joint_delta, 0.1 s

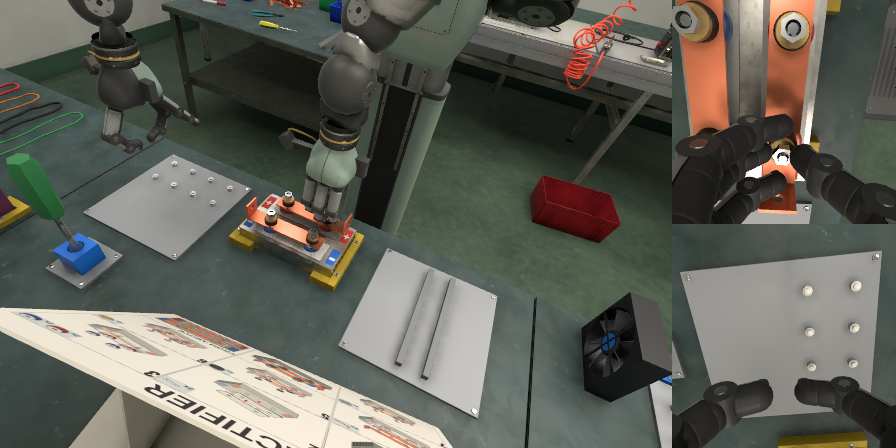R joints 116 44 -126 97 -70 16 -38, 554 -304 127, 1 0 -100, -100 1 -1, 13, tips 0 -16 129, 23 102 129, 0 14 130, -23 101 130. L joints 127 -1 -144 107 -29 23 -168, 482 36 88, -1 -2 -100, -100 0 1, 12, tips 0 13 144, 23 -3 144, 0 -16 147, -23 -4 144. Torso joints 721. Base. Camera 903 200 517, -66 -23 -72, -44 89 12

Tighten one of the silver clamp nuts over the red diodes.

R500500500500500500500499t500501499i500500500m500500500r500501499 L497506507500490498537504t500502500i500498500m500499500r500498500 B500500500
